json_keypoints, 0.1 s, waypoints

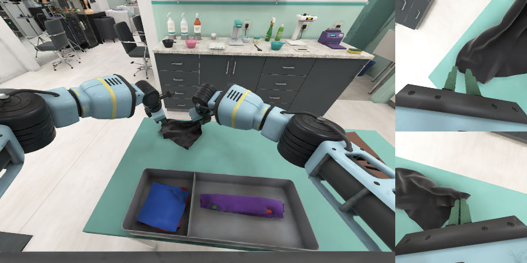R 688 -23 894, 42 1 -91, 37 -92 16, 2. L 710 173 891, 40 -5 -91, -84 -41 -35, 20. Base. Head 0 46. Camera 179 0 1347, 70 0 -72, 0 -100 0
{"right": {"points": [637.4, -24.6, 1002.3, 684.1, -13.1, 891.8, 692.0, -32.8, 895.2]}, "left": {"points": [661.8, 178.6, 1000.4, 693.4, 164.5, 883.8, 726.9, 181.0, 897.7]}, "base": [0.0, 0.0, 0.000], "head": [-0.001, 0.801]}

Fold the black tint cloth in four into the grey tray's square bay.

{"right": {"points": [638.4, -29.9, 1003.6, 681.0, -16.6, 891.6, 691.1, -37.1, 895.4]}, "left": {"points": [658.3, 178.6, 1015.9, 685.6, 163.2, 897.8, 724.5, 182.3, 913.3]}, "base": [0.4, 0.6, 0.000], "head": [-0.006, 0.800]}
